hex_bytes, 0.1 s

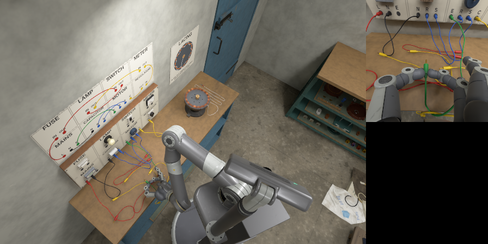R -102 1487 473, -72 45 53, 60 1 80, 5, tips 0 -17 159, 30 94 176, 0 11 162, -30 95 177. Base. Camera 2381, 6 85 53, 100 -7 0

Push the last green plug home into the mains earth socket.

8277B382780880A810FFF800800800800800800800800800800800800800800800
